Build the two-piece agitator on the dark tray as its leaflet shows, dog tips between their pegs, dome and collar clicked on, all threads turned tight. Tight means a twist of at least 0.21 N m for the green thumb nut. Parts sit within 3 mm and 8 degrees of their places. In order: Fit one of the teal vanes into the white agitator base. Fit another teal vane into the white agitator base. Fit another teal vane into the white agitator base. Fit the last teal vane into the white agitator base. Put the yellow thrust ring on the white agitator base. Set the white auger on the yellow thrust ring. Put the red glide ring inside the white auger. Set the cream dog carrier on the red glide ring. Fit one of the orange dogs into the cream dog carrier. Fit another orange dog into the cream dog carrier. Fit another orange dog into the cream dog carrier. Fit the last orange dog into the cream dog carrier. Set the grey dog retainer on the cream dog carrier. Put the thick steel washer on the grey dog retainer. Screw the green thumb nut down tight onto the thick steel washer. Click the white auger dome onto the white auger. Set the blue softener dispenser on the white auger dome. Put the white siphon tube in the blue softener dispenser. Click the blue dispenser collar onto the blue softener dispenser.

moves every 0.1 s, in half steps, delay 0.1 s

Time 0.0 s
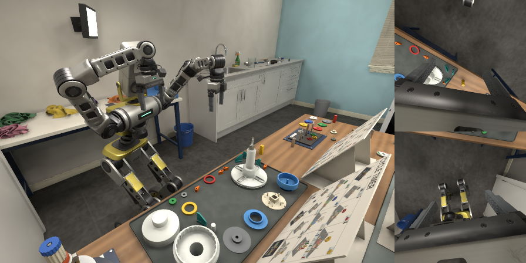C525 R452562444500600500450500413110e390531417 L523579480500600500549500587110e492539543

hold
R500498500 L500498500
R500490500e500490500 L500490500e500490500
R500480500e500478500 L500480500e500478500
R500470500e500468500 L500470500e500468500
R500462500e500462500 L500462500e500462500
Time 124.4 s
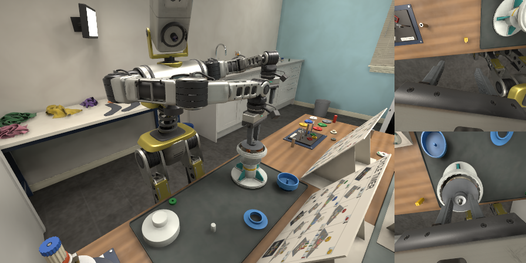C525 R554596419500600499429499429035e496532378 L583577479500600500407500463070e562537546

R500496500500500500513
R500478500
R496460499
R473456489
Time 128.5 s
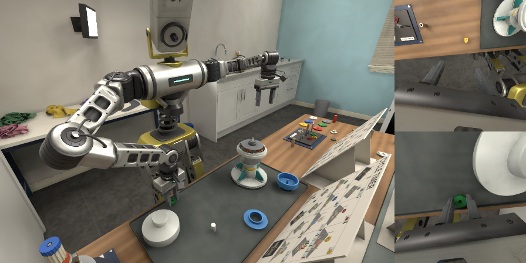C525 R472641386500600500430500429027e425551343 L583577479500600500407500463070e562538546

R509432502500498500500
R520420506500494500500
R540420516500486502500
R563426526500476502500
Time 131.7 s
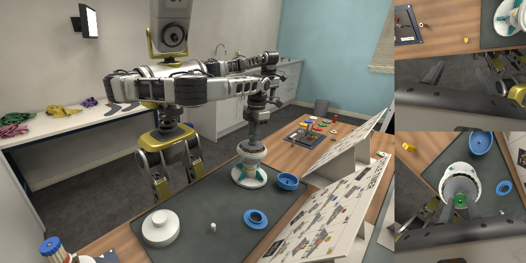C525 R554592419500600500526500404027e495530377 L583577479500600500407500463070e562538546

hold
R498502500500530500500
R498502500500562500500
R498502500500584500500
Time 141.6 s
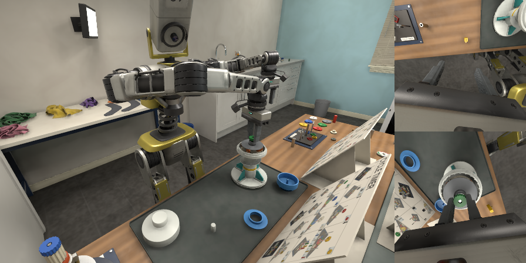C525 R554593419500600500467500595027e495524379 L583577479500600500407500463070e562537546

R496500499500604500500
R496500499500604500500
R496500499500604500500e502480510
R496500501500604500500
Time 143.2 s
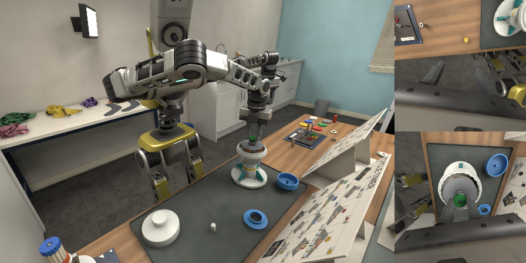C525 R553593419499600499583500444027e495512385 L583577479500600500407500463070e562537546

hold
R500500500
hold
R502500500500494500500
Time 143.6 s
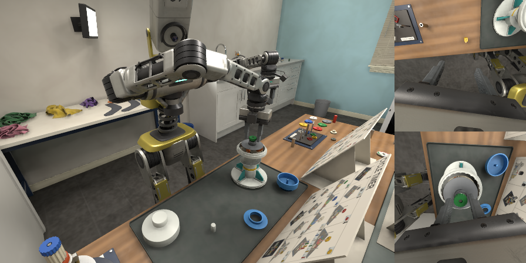C525 R553593419499600499582500443038e495512385 L583577479500600500407500463070e562537546

R500500500500468500500
R500500500500440500500
R500500500500418500500
R500500500500404500500
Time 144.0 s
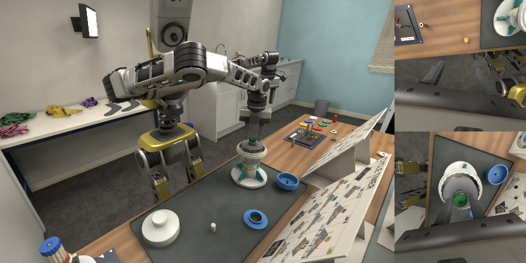C525 R553593419500600499596500471038e495513384 L583577479500600500407500463070e562537546

R500500502500396500500
R500500500500396500500
R500500500500396500500
R500500500500396500500
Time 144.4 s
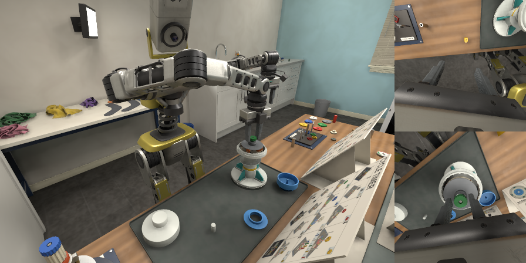C525 R553593419500600499589500546038e495517382 L583577479500600500407500463070e562537546

R500500500500396500500
R500500500500396500500
R500500500500396500500
R500500500500396500500
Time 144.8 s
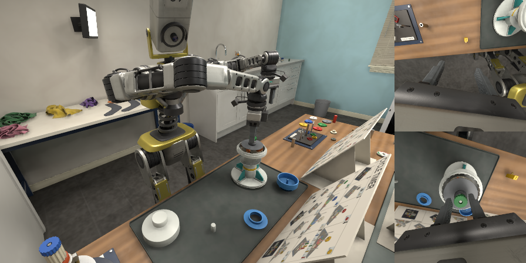C525 R553593419500600500531500595038e495521380 L583577479500600500407500463070e562537546

R500500500500396500500
R500500500500396500500
R500500500500396500500
R500500500500396500500
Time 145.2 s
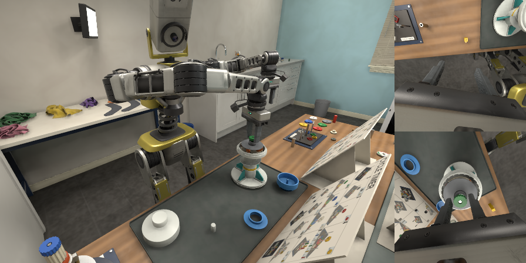C525 R553593419500600500455500589038e495524378 L583577479500600500407500463070e562537546

R500500500500396500500
R500500500500396500500
R500500500500396500500
R500500500500396500500
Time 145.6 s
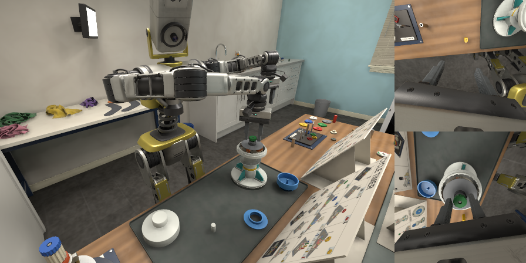C525 R553593419500600500405500531038e495526377 L583577479500600500407500463070e562537546

R500500500500396500500
R500500500500396500500
R500500500500398500500
R500500500500398500500
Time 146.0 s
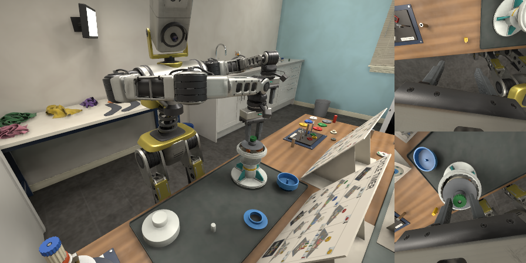C525 R553593419500600500411500455038e495528377 L583577479500600500407500463070e562537546

R500500500500396500500
R500500500500396500500
R500500500500396500500
R500500500498398500500
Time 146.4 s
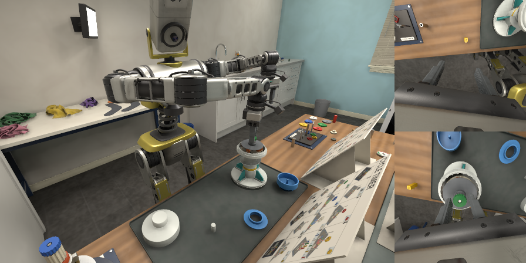C525 R553593419500600500467500405038e495530377 L583577479500600500407500463070e562537546

R500500500498408500500
R500500500500426500500
R500500500500456500500
hold
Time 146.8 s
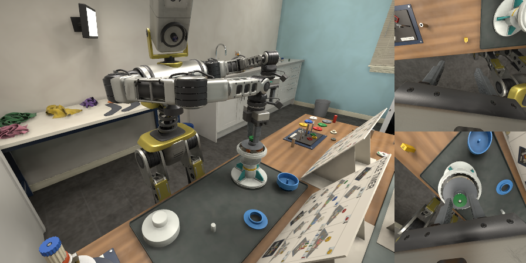C525 R553593419500600500524500403038e495531377 L583577479500600500407500463070e562537546

hold
hold
R500500500500500500462
hold
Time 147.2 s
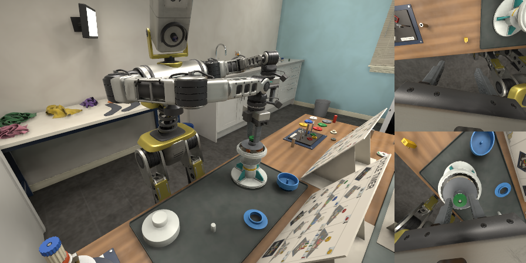C525 R553593419500600499531500405037e495531377 L583577479500600500407500463070e562537546

hold
hold
R500500500500518500500
R500500500500546500500
R500500500500572500500e500490502
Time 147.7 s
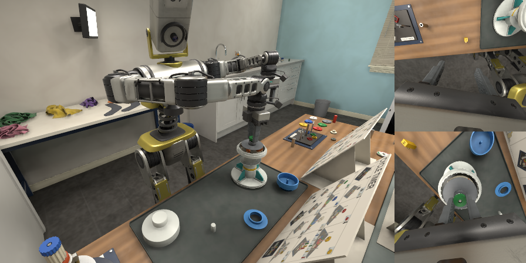C525 R553593419500600499526500404027e495531377 L583577479500600500407500463070e562537546

R500500500500592500500
R500500498500602500500
R500500498500604500500
R500500498500604500500
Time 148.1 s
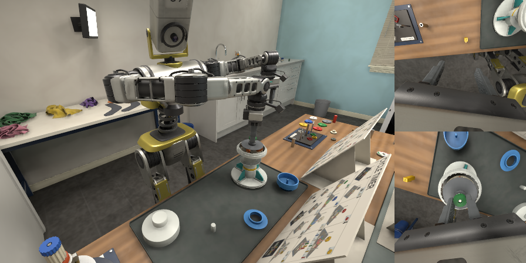C525 R553593419499600500463500407027e495529377 L583577479500600500407500463070e562538546

R500500498500604498500
R500500498500604498500
R500500498500604500500
R499500496500604500500
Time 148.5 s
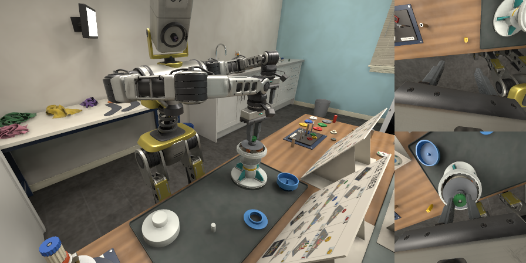C525 R553593419500600500413500451027e495528377 L583577479500600500407500463070e562538546

R499500496500604500500
R497500497498604500500
R497500497498604500500
R497500497498604500500e499480504
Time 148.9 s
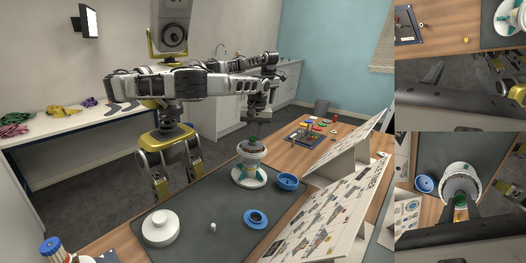C525 R554593419500600500406500535027e495527378 L583577479500600500407500463070e562538546

R497500497498604500500
R497500497498606500500
R495500497498606500500
R496500499498604500500
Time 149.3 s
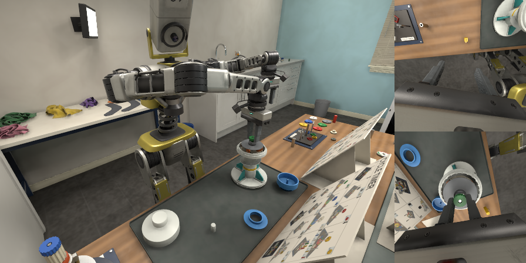C525 R554593419500600500450500586027e495523379 L583577479500600500407500463070e562538546

R496500499498604500500
R496500499500604500500
R496500499500604502500
R496500501500604502500
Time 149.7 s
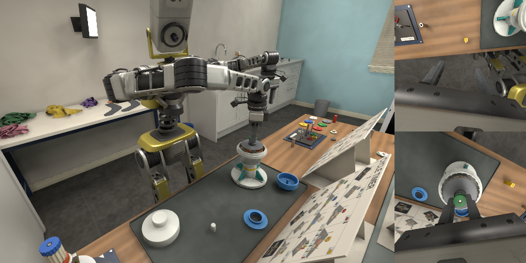C525 R554593419500600500535500594027e495521380 L583577479500600500407500463070e562538546

R496500501500604500500
R496500501500604500500
R496500501500604500500
R496500501500602500500
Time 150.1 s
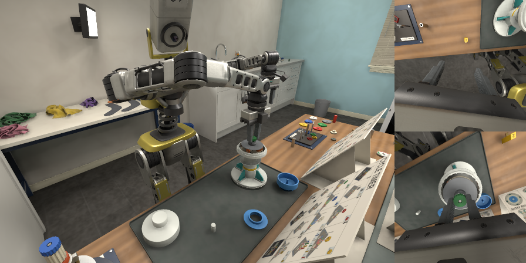C525 R554593419500600500591500542027e495518381 L583577479500600500407500463070e562538546

R498500500500602500500
R498500502500598500500
R498500502500586500500
R498500502500560500500
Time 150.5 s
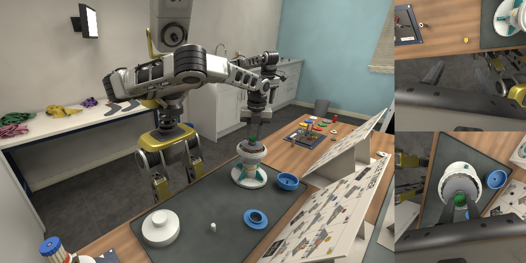C525 R553593419500600500595500468027e495514383 L583577479500600500407500463070e562538546

R498500500500526500500
R498500500500506500500
hold
hold
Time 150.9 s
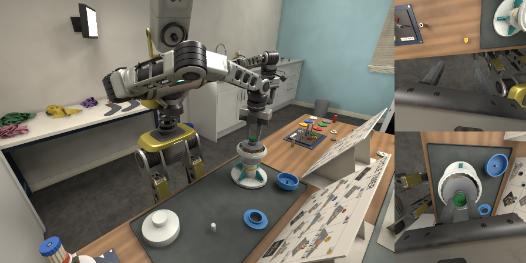C525 R553593419500600500582500443027e495513384 L583577479500600500407500463070e562538546

R498500502500500500511
hold
R500500500500498500500
hold
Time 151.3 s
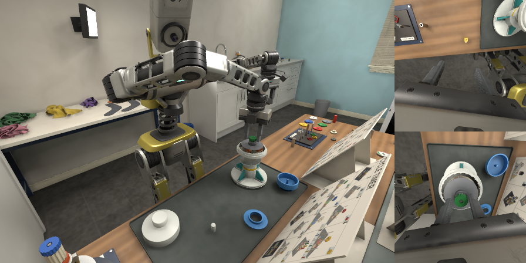C525 R553593419500600500582500443038e495513384 L583577479500600500407500463070e562538546

R502500498500484500500
R500500500500454500500
R500500500500426500500
R500500500500408500500
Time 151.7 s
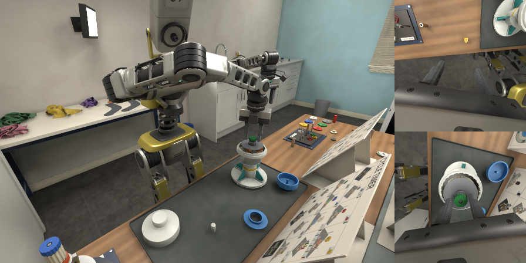C525 R553593419500600500593500464038e495514384 L583577479500600500407500463070e562538546

R500500500500400500500
R500500500500398500500
R500500500500396500500
R500500500500396500500
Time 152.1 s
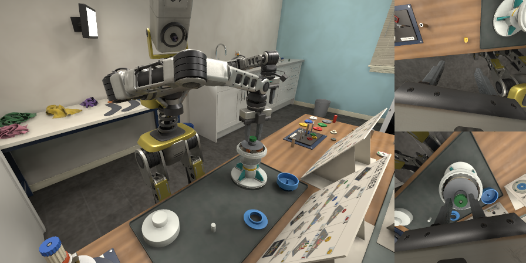C525 R553593419500600500593500537038e495517381 L583577479500600500407500463070e562538546

R500500500500396500500
R500500500500396500500
R500500500500396500500
R500500500500396500500
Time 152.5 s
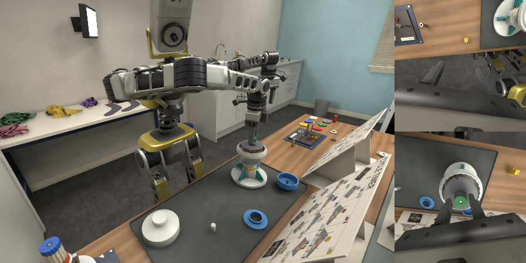C525 R553593419500600500540500592038e495521380 L583577479500600500407500463070e562538546

R500502498500396500500
R500500500500396500500
R500500500500396500500
R502500500500396500500
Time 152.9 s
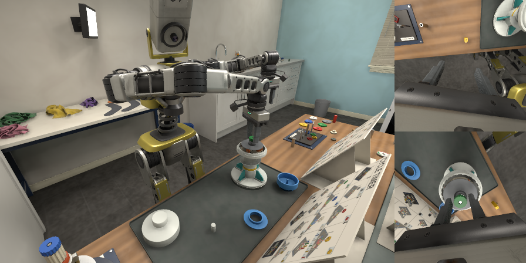C525 R553593419500600500464500593038e495524378 L583577479500600500407500463070e562538546

R500500500500396500500
R500500500500396500500
R500500500500396500500
R500500500500396500500
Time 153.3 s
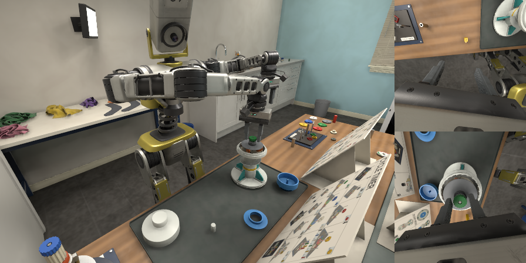C525 R553593419500600500413500549038e495526378 L583577479500600500407500463070e562538546

R500500500500396500500
R500500500500396500500
R500500500500396500500
R500500500500394500500
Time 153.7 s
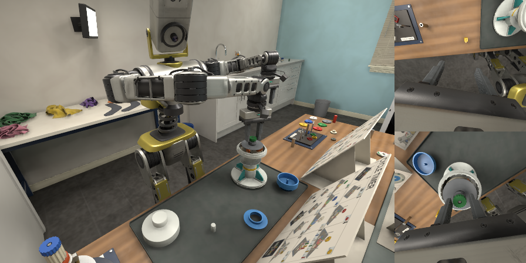C525 R553593419500600500407500464038e495528377 L583577479500600500407500463070e562538546

R500500500500394500500
R500502500500396500500
R500502500500396500500
R500500500498396500500
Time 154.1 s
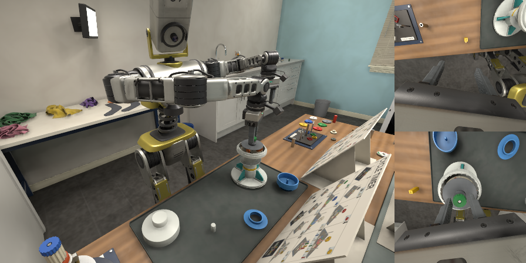C525 R553593419500600500460500409038e495530377 L583577479500600500407500463070e562538546

R500498500498404500500
R500500502500416502500
R500500500500440502500
R500500500500472500500
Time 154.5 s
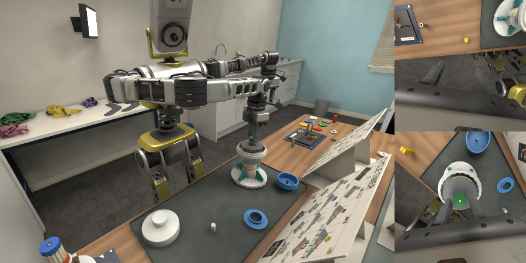C525 R553593419499600500525500403038e495531377 L583577479500600500407500463070e562538546

hold
hold
R500500500500500500462
hold
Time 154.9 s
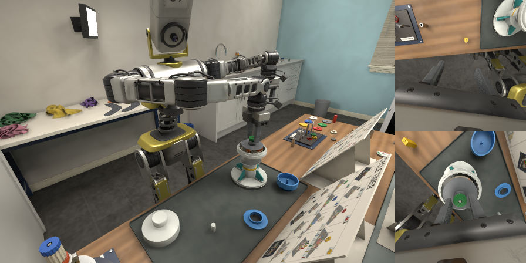C525 R553593419500600500532500405038e495532377 L583577479500600500407500463070e562538546

hold
hold
R500500500500506500500
R500500500500532500500
R500500500500560500500
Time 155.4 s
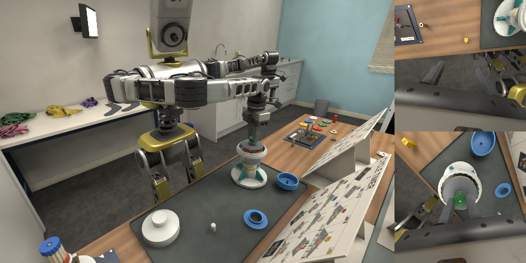C525 R553593419500600500532500405027e495531377 L583577479500600500407500463070e562538546

R500500500500582500500e500488502
R500500500500598500500
R500500498500604500500
R500500498500604500500
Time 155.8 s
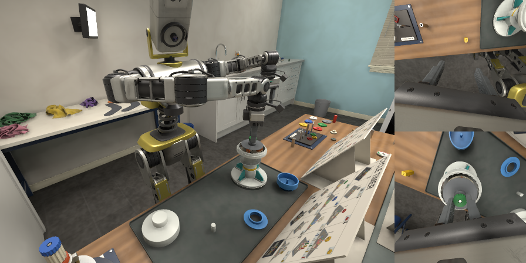C525 R553593419500600500474500404027e495530377 L583577479500600500407500463070e562537546

R500500498500604500500
R500500498500604500500
R500500498500604500500
R500500498500604500500
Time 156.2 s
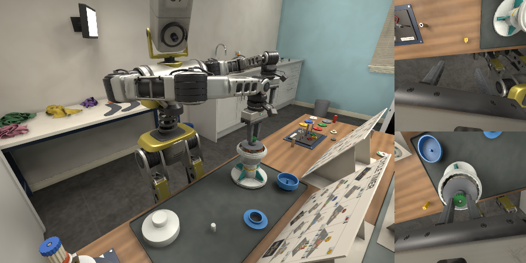C525 R553593419500600500413500450027e495529377 L583577479500600500407500463070e562537546

R498500498500604500500
R498500498500606502500
R498500498500606502500
R498500498500604502500
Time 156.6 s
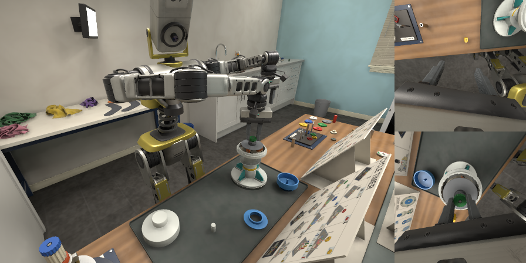C525 R554593419500600500403500526027e495527377 L583577479500600500407500463070e562537546

R498500498500604502500
R498500498500604502500
R498500498500604502500e499482504
R496500499500604502500
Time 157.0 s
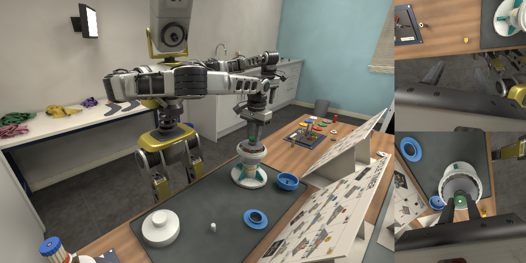C525 R554593419500600500450500586027e495525378 L583577479500600500407500463070e562537546

R496502499500604500500
R496502499500604500500
R496500499500604502500
R496502501500604502500
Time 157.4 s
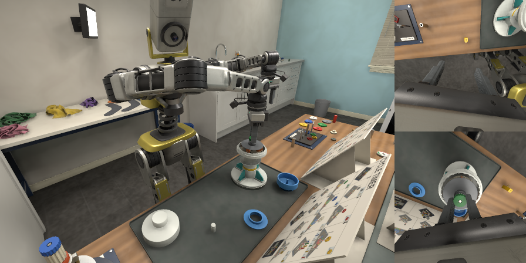C525 R554593419501600500525500597027e495522379 L583577479500600500407500463070e562537546

R496500501500604502500
R496500501500604500500
R496500501500604500500
R498500500500604500500
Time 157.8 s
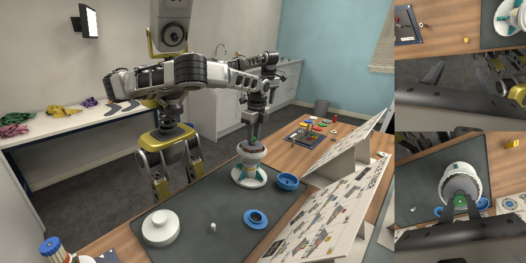C525 R554593419500600500586500551027e495519381 L583577479500600500407500463070e562537546

R498500500500604500500
R498500500500602500500
R498500500500592500500
R498500500500576500500
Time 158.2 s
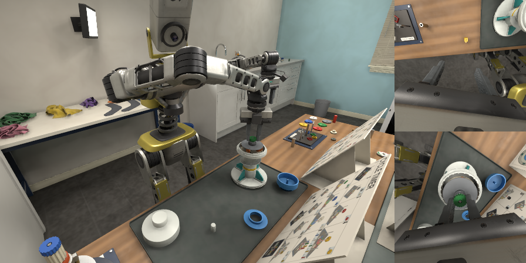C525 R554593419500600499597500476027e495515383 L583577479500600500407500463070e562537546

R498500500500544500500
hold
hold
R498500500500500500511
